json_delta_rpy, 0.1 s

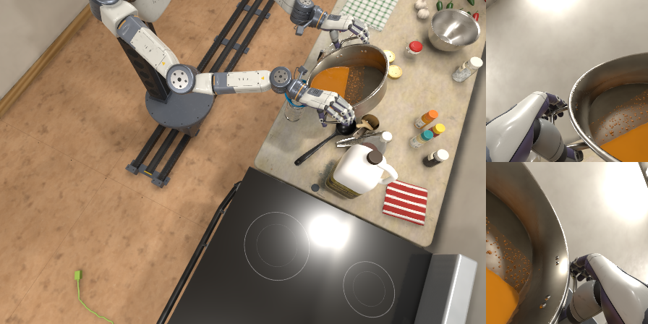R 893 -296 132, 72 -34 -61, 66 6 75, 81, tips 15 -1 125, 21 96 126, 4 93 126, -12 91 122, -27 92 108. L 870 8 130, 75 -20 -63, -65 -6 -75, 73, tips 14 -6 125, 21 -99 125, 4 -89 125, -12 -88 122, -27 -89 109. Base. Camera 759 -788 918, -12 30 -95, 93 36 0

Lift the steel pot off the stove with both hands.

{"right": {"position": {"x": -1.1, "y": 0.0, "z": 0.9}, "rotation": {"roll": 0.0, "pitch": -1.0, "yaw": 0.1}, "grip": 0.69}, "left": {"position": {"x": -1.6, "y": -1.0, "z": 0.9}, "rotation": {"roll": 0.0, "pitch": -1.2, "yaw": 0.0}, "grip": 0.60}}
